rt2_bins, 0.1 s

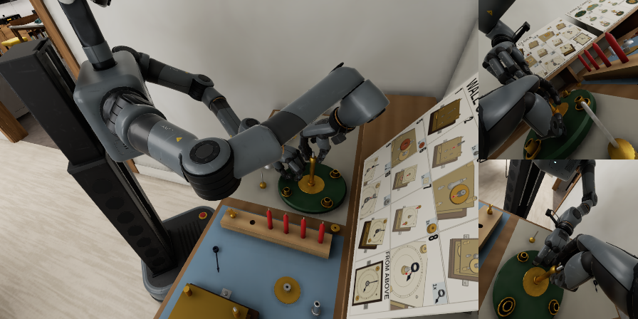R 502 -377 133, 0 -1 -100, -36 93 -1, 14, tips 16 31 123, 25 62 125, 6 60 124, -13 40 61. L 461 -353 39, 23 -52 -82, -34 75 -57, 8, tips 16 -28 106, 25 -61 109, 6 -44 75, -13 -40 67. Base. Camera 166 -822 629, 20 73 -66, 92 -38 -14

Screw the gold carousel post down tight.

0 128 128 128 129 128 86 254 129 129 128 128 127 128 128 128 128 128 128 128 128 128 128 128 128 128 218 128 128 128 128 128 128 128 128 128 128 128 128 128 128 128
